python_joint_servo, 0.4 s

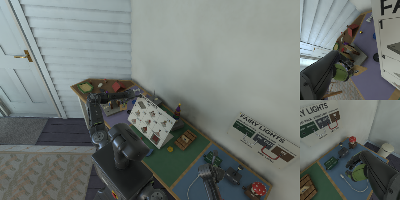R joints 93 80 -77 134 62 -88 132, 443 -319 1122, 47 39 -79, 41 -89 -20, 6, tips 15 37 124, 24 57 126, 6 57 125, -10 40 66, -21 39 60. L joints 101 68 -113 87 58 -89 84, 456 549 979, -26 9 -96, -39 -92 2, 0, tips 15 -38 124, 25 -52 126, 6 -53 125, -10 -43 56, -22 -42 51. Torso joints 463. Base. Camera -190 -318 2102, 54 47 -70, 70 -71 7
right.servo_j([1.627, 1.401, -1.350, 2.332, 1.080, -1.535, 2.301])
right.gripper.move(0.006)
right.move_thumb(0.015, 0.037, 0.124)
right.move_index(0.024, 0.057, 0.126)
right.move_middle(0.006, 0.057, 0.125)
right.move_ring(-0.010, 0.040, 0.066)
right.move_little(-0.021, 0.039, 0.060)
left.servo_j([1.761, 1.195, -1.978, 1.523, 1.004, -1.552, 1.462])
left.gripper.move(0.000)
left.move_thumb(0.015, -0.038, 0.124)
left.move_index(0.025, -0.052, 0.126)
left.move_middle(0.006, -0.053, 0.125)
left.move_ring(-0.010, -0.043, 0.056)
left.move_little(-0.022, -0.042, 0.051)
torso.move(0.463)
base.move(0.000, 0.000, 0.000)

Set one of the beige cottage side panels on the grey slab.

right.servo_j([1.624, 1.402, -1.352, 2.333, 1.077, -1.533, 2.303])
right.move_thumb(0.015, 0.036, 0.124)
right.move_middle(0.006, 0.057, 0.126)
left.servo_j([1.688, 1.140, -1.971, 1.088, 1.048, -1.372, 1.279])
left.move_thumb(0.018, -0.059, 0.115)
left.move_index(0.020, -0.040, 0.121)
left.move_middle(0.005, -0.044, 0.121)
torso.move(0.464)
